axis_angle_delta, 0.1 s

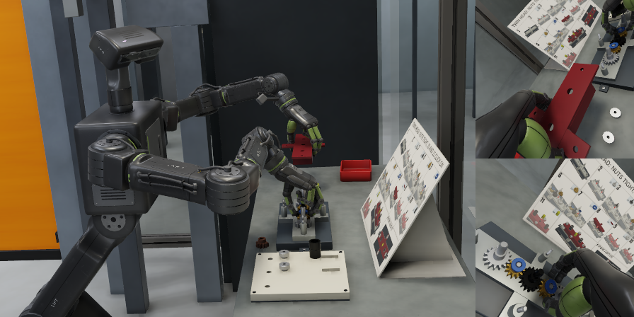R 486 -32 65, 1 0 -100, 100 1 1, 32, tips 14 23 124, 24 71 125, 6 69 125, -10 40 61, -21 40 55. L 487 317 132, -1 0 -100, -84 54 1, 62, tips 15 -10 124, 24 -92 125, 7 -82 125, -10 -43 56, -22 -42 51. Base. Camera 525 -1689 703, -12 95 -28, 99 10 -7

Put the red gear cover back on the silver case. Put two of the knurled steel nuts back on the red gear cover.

right position: 0.0 0.0 0.5; rotation: -0.11 0.12 0.99 0.5; gripper: 3.2; thumb: 0.0 -0.1 0.0; index: 0.0 0.0 0.0; middle: 0.0 0.1 0.0; ring: 0.0 0.0 0.1; little: 0.0 0.0 0.2
left position: 0.0 0.0 0.1; gripper: 4.7; thumb: 0.0 -3.6 -0.8; index: 0.0 2.1 0.0; middle: -0.1 1.6 -0.4; ring: 0.0 0.0 0.0; little: 0.1 0.1 0.1
base: 0.0 0.0 0.0
